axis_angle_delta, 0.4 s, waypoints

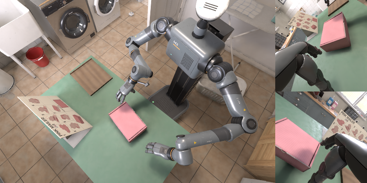R 511 -59 182, 7 1 -100, 100 5 7, 96, tips 17 -13 122, 29 106 123, 6 107 124, -18 107 121. L 559 330 157, 9 1 -100, -55 84 -4, 96, tips 17 13 122, 29 -105 124, 6 -107 125, -18 -107 121. Base. Camera 687 313 1124, -25 -35 -91, -80 59 -1

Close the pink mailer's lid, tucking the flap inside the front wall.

done
